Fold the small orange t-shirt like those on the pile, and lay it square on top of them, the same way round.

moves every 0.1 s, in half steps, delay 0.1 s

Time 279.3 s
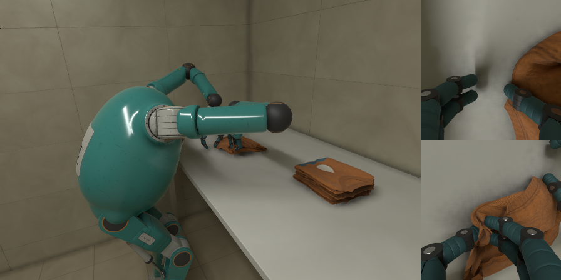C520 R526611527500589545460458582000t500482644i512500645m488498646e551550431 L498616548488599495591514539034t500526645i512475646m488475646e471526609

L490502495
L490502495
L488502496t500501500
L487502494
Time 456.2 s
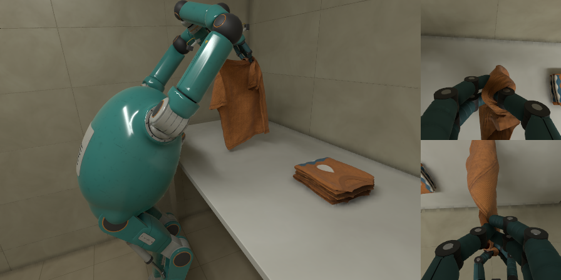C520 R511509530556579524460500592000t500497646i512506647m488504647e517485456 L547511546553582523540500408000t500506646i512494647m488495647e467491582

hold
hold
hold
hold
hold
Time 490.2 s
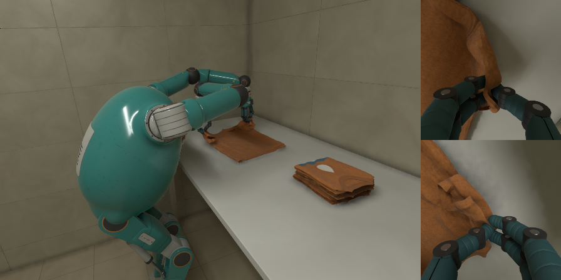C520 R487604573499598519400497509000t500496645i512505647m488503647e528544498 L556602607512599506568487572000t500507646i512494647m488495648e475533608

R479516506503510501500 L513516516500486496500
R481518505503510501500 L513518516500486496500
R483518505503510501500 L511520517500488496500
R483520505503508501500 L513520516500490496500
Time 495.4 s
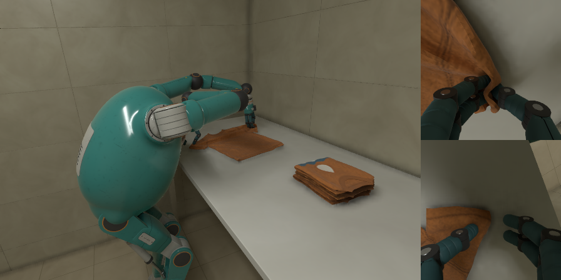C520 R469613554492599509401491510032t500475645i512524647m488524646e528549498 L563613614517598508551484585000t500507646i512494647m488495647e479541607

R502486489498496501500
R503486490499496498500
R505486491499496496500
R507484491499496496500
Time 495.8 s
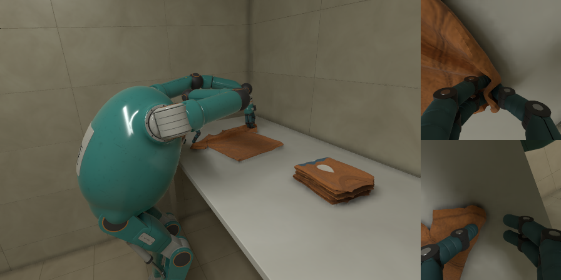C520 R469610552491599508401491506032t500475645i512524647m488524646e529548497 L563613614517598508551484585000t500507646i512494647m488495647e479540607

R507484491499496498500t500501500
R505484491499496498500
R505484491499496498500
R507484491499496498500
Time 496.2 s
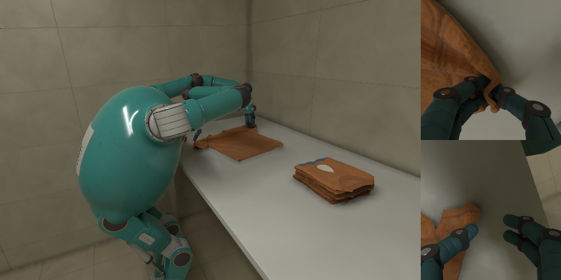C520 R471606550493600507400493503032t500474646i512524647m488524646e530545496 L563613614517598508551484585000t500507646i512494647m488495647e479540607

R507484491501496497500
R508484493501496497500
R508484493499496498500
R506484493499496498500t500502500
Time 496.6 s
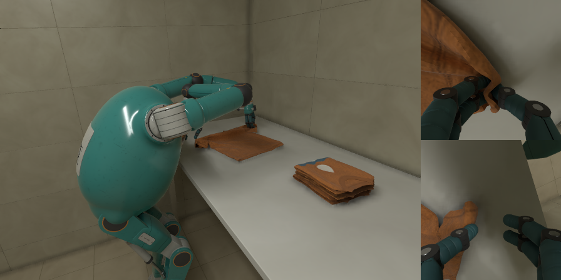C520 R472603548495600507400495500032t500474646i512524647m488524646e531543494 L563613614517598508551484585000t500507646i512494647m488495647e479540607

R506484493499496498500
R507484495
R509486494500498500500
R509486494499496498500
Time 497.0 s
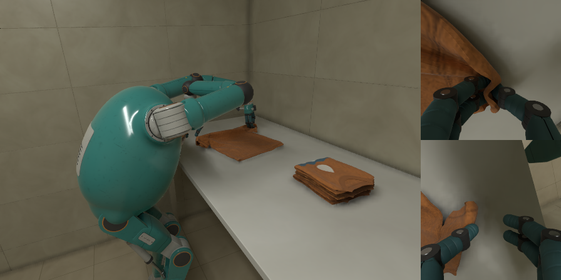C520 R474599547496600507400496497031t500475646i512524647m488524646e532541493 L563613614517598508551484585000t500507646i512494647m488495647e479540607

R507486495
R507486497499498498500
R507488497e500486496
R506490498500498500500e500486496
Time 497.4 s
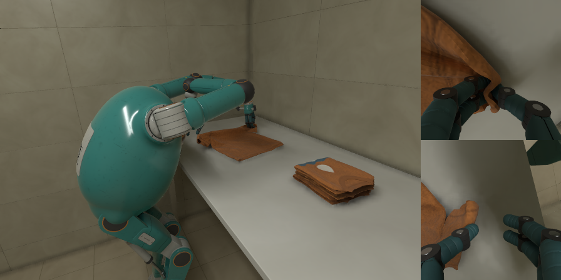C520 R475596546497600506400497495031t500475646i512524647m488524646e533539492 L562613614517598508551484585000t500507646i512494647m488495647e479540607

R504494499
hold
Rt500501499
hold
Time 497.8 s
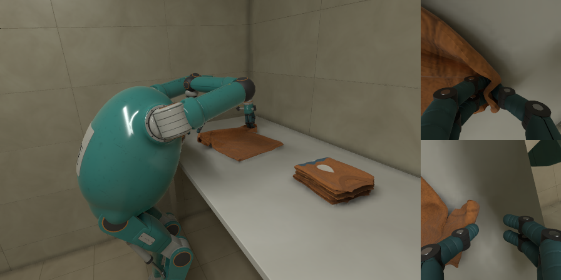C520 R476595545497600506400497494031t500475645i512524647m488524646e533537491 L563613614517598508551484585000t500507646i512494647m488495647e479541607

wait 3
R497506499
R496510500502500499500t500501500
R494512500t500501500
R494514500t500500501
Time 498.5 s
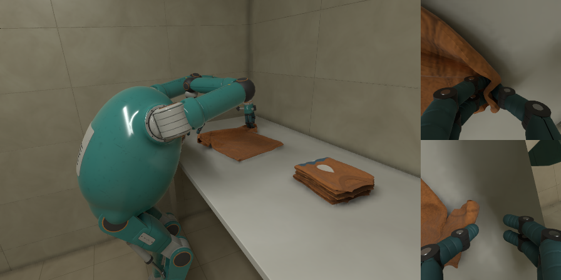C520 R476596545497600507400497494031t500475645i512524647m488524646e533538491 L563613614517598508551484585000t500507646i512494647m488495647e479541607

R492516501t500501500
R492518501503500501500t500501500
R493518503t500501499
R493518505
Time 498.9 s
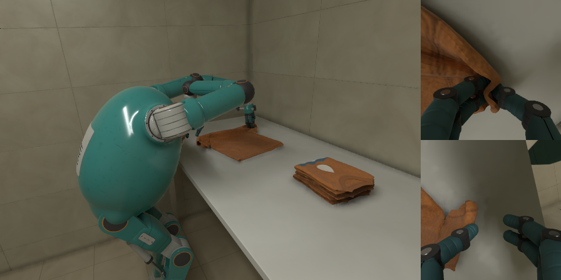C520 R474600546496600508400497494032t500475646i512524647m488524646e533540492 L562613614517598508551484585000t500507646i512494647m488495647e479541607

R491518506502500499500
R492518507
R492520507503500501500
R490520508
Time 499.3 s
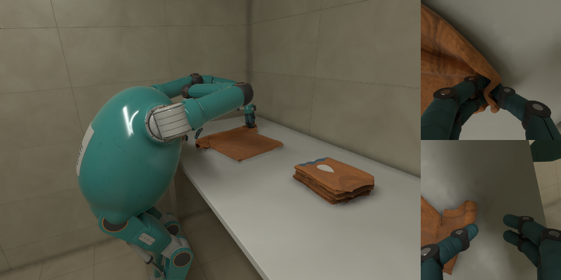C520 R473604547497600509400497494032t500475645i512524647m488524646e532542494 L562613614517598508551484585000t500507646i512494647m488495647e479541607

R491520510503502501500t500501500
R492520512503504503500
R490522513503502503500
R490520513504502500500
